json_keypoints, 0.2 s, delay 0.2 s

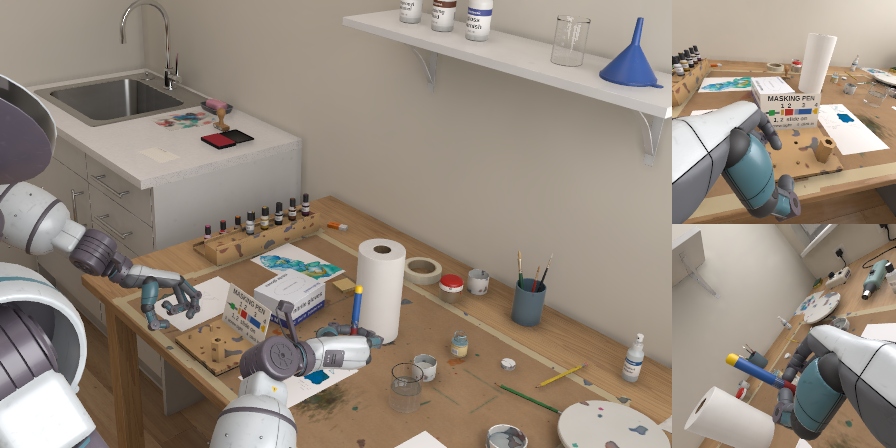R 780 -156 950, 79 56 -26, 55 -83 -10, 0, tips 24 41 133, 27 71 135, 8 51 81. L 605 242 829, 3 -60 -80, -100 -5 0, 27, tips 24 -25 133, 25 -91 135, 8 -54 93. Base. Camera -171 -1099 1854, 61 66 -44, 75 -66 5
{"right": {"points": [685.7, -222.8, 982.0, 774.6, -147.6, 951.3, 785.6, -164.1, 949.3], "thumb": [24.3, 40.6, 132.7], "index": [27.1, 70.9, 135.2], "middle": [7.6, 50.5, 80.7]}, "left": {"points": [601.0, 314.3, 924.9, 581.2, 240.9, 829.1, 628.3, 243.4, 829.0], "thumb": [24.2, -25.0, 133.3], "index": [25.1, -90.7, 135.3], "middle": [8.3, -54.3, 93.0]}, "base": [0.0, 0.0, 0.000]}

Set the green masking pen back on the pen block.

{"right": {"points": [611.8, -187.6, 976.5, 694.4, -103.6, 951.5, 707.0, -118.9, 949.5], "thumb": [25.2, 46.3, 130.5], "index": [27.9, 66.0, 132.3], "middle": [7.6, 50.7, 81.0]}, "left": {"points": [600.9, 314.1, 924.9, 581.1, 240.7, 829.0, 628.2, 243.3, 829.0], "thumb": [24.3, -24.9, 133.3], "index": [25.1, -90.2, 135.2], "middle": [8.3, -54.3, 93.2]}, "base": [-0.1, 0.0, 0.000]}
